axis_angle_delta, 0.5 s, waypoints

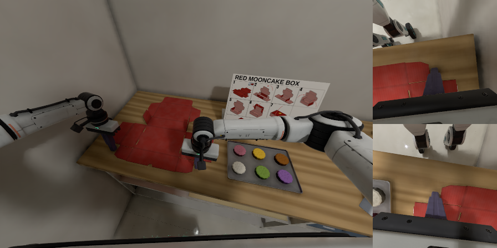R 382 -60 812, 0 0 -100, 24 97 0, 0. L 485 353 814, -17 5 -98, 25 97 0, 0. Base. Head -2 48. Camera 149 -2 1355, 67 -2 -74, -3 -100 0

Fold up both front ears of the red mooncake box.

right position: 0.3 1.4 1.1; rotation: 0.14 -0.99 0.02 1.1; gripper: 0.0
left position: -0.3 -1.5 1.0; rotation: -0.83 -0.41 -0.37 0.1
base: 0.0 0.0 0.0
